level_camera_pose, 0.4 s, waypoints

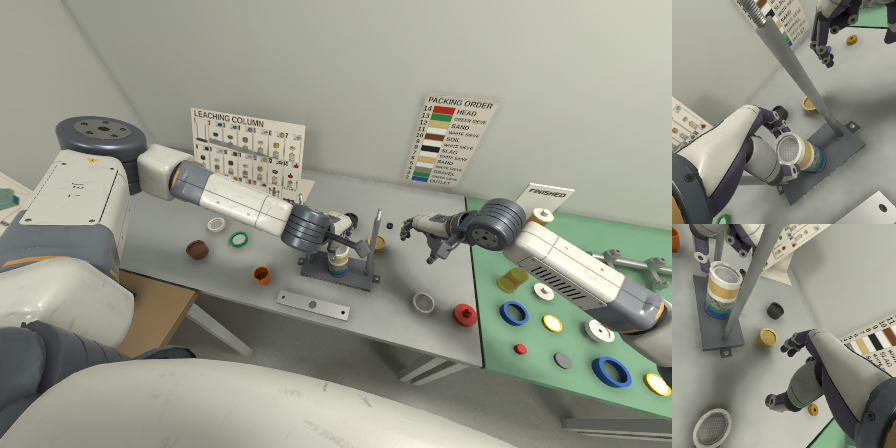R 212 522 343, 0 100 0, -52 0 85, 73, tips 15 3 124, 24 91 125, 7 91 125, -10 40 66, -21 39 60. L 8 523 348, 1 100 2, -44 2 -90, 48, tips 15 -13 124, 24 -76 125, 6 -76 125, -10 -43 56, -22 -42 51. Base. Head 15 51. Camera 654, 0 78 63, 100 0 0
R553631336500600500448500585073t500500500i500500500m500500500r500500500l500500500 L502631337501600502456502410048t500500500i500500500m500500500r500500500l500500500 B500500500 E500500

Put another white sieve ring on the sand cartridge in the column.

R551628341500600500448500585076t500498500i500502500m499502500r500500499 L502631337501600502456502410065t500510500i500488500m499489500r501502502l501501501
